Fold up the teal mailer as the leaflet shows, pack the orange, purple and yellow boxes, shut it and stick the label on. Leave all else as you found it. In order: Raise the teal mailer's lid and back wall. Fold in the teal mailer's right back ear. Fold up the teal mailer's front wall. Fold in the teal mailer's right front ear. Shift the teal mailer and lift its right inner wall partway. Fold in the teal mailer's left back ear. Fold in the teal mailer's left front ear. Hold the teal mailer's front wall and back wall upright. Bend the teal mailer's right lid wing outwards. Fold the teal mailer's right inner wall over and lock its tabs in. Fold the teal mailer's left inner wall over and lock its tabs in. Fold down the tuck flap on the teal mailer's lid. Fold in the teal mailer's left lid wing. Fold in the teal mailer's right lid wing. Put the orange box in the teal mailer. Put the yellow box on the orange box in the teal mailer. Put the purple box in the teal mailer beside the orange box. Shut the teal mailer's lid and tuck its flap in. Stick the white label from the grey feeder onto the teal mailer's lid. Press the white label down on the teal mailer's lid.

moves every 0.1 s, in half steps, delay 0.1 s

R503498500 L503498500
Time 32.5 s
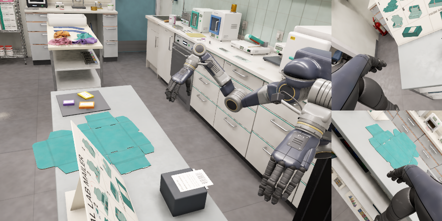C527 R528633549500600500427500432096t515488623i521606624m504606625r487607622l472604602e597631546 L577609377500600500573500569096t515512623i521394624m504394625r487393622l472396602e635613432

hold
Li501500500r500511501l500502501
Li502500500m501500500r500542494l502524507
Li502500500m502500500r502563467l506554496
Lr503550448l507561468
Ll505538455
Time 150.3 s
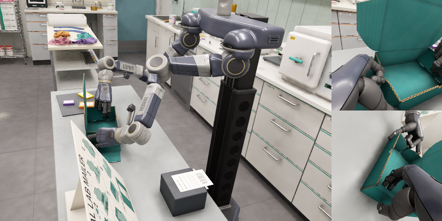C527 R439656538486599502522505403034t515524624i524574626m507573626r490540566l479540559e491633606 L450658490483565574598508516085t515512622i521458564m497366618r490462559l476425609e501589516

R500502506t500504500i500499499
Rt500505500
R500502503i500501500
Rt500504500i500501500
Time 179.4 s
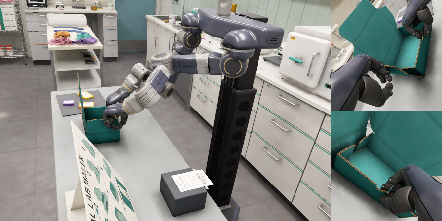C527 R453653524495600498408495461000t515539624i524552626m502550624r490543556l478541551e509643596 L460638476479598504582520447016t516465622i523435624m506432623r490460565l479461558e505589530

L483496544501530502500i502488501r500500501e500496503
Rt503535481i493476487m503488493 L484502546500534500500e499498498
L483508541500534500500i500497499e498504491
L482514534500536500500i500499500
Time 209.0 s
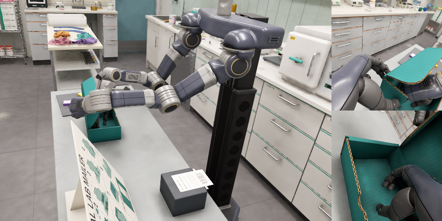C527 R438661517500600501457501410037t515521625i524573625m506574625r490540566l479540560e495635596 L431628492509567574599501488052t515490625i524423625m507424625r490460566l479461560e511614497

L525498446480510504500
Ri500501501 L529498430481496503500t500498500
L526498429486488502500t500496500
L514500458493492501500t500494500
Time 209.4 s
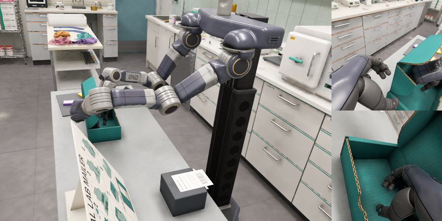C527 R438661516500600500457500410038t515520624i523573625m506574625r490540566l479540560e495635596 L436628479509576564599501484050t515488625i524423625m507424625r490460566l479461560e510612490

Rm500500501
hold
Ri501502501
hold
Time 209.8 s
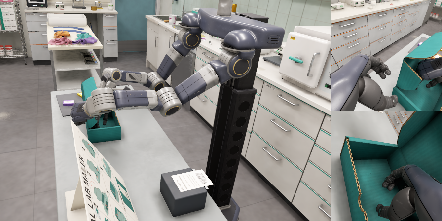C527 R438661516500600500457499410038t515520624i523572626m506574626r490540566l479540560e495635596 L437628476508577563599501486044t516483625i524423625m507424625r490460566l479461560e511613488

Rt500496501i501504500m500501500
R508506506t500487501i501513500m500510500 L514500504490502504500
R512484508t500485500i501515499m500512499 L533504508477506510500
R515460508500508500500t500486499i501514499m500511499 L546506513470508511500
R515442514497520503500t500499500i500503500m500503500 L552504513468508512500e526540533
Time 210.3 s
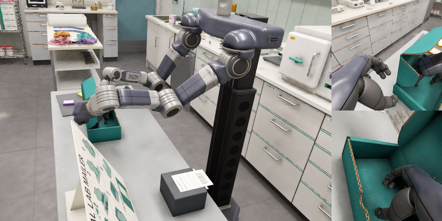C527 R439660517501600501457501410057t515510625i524582626m506581625r490540566l479540560e495635596 L440629476506583556599503484044t516483625i524423625m507424625r490460566l479461560e513616491

R519444518497528503500t500504500i499497500m500498500 L553502515468510512500
R518450521495532504500t500506500i499495500e509506508 L552504513470510511500
R519454534495532504500m500498500 L549508513470510511500
R518456551495530504500 L549510513470510511500
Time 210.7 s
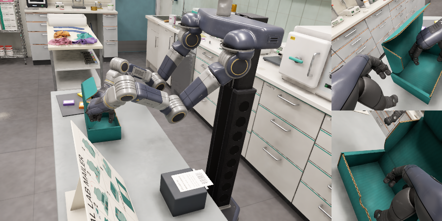C527 R442648521498600498440497420059t515510625i524584625m506583625r490540566l479540560e497637597 L451630478501594534597507477044t516483625i524423625m507424625r490460566l479461560e520626498

R515462572495520504500 L548510522468506509500
R511468589495506504500 L545512533468502509500
R496472596495490504500 L529520557475492508500
R479474595495478504500 L509526580486478505500
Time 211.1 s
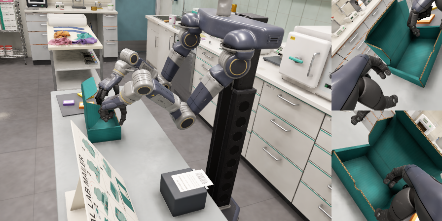C527 R445640535494600494429492430056t515511624i524583625m506583625r490540566l479540560e504641602 L461633482494599510595508471044t516483625i524423625m507424625r490460566l479461560e531635503

R466474588494470505500 L487528588493474501500
R458474579493466504500 L470528587497476500500
R447476565490474498500 L458526579499482498500
R436474548485488489500 L449522569499492496500
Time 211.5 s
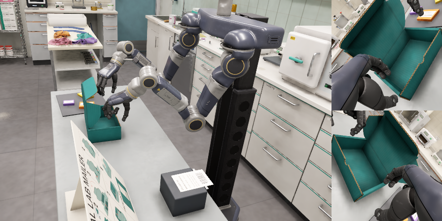C527 R438634555493599488445486417056t515511624i523583625m506583625r490540566l479540560e503640609 L459639500492600501599508487044t515483625i524423625m507424625r490460566l479461560e542641510

R437478526484502482500 L445528556500500494500
R444484503486514478500 L449540542500504494500e478486517
R453488488487520476500 L460554524500506494500e485490510
R454490484487522476500 L473562508500510494500e492496499
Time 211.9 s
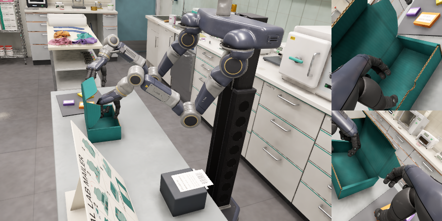C527 R424630561505597477444483419056t515511624i523583625m506583625r490540566l479540560e492632612 L447646513496600500599504489044t515483625i524423625m507424625r490460566l479461560e538638515

R454490484487522476500 L480562499499510496500
R454490484487522476500 L485558498499508496500
R456492486487522476500 L490546498
R456492486487522476500 L499532498
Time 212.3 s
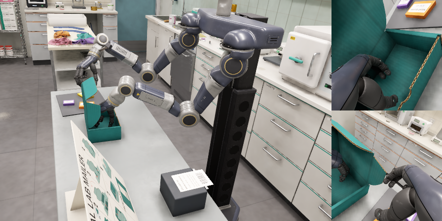C527 R414628557519592465429488431056t515511624i523583625m506583625r490540566l479540560e484626609 L441659514501600500598499482044t515483625i524423625m507424625r490460566l479461560e537638514

R454490484487522476500 L506526498
R450492482487522476500
R447496467491516481500 Lt500499500i500500501
R447498443496508490500 L506526498m500498501
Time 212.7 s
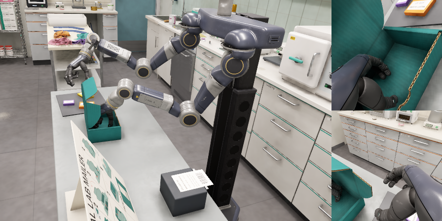C527 R404625553529583453417497444056t515511624i523583625m506583625r490540566l479540560e477619606 L440661514500600500598500482044t515483624i524424625m507425625r490460566l479461560e536638514

R464498449499504498500 Li500499501
R487498476 Lt500497500
Li500497501m499497501
R500500500
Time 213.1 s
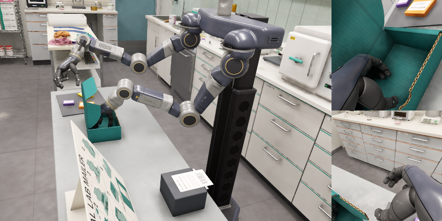C527 R396625545531581450415500447056t515511624i524583625m506583625r490540566l479540560e472612601 L440661514500600500598500482045t515485624i524425625m507425625r490460566l479461560e537638514

Lt500496500
Lt500496500i500496500
R508506485
R521512466 Li501496500m500497500
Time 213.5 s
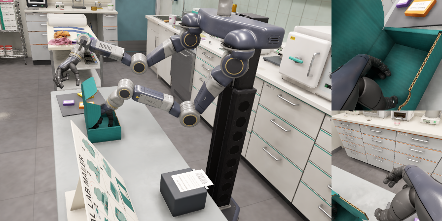C527 R396625545530581450415499447056t515511624i523583625m506583625r490540566l479540560e473612601 L440661514499600500598501482045t515484624i523425626m506424625r490460566l479461560e537638514

R532512470500496503500 Lt500495500
R542506490497490505500e523532511 Lm501498501
R547502502495486507500 Li501496501
R547502502494484505500
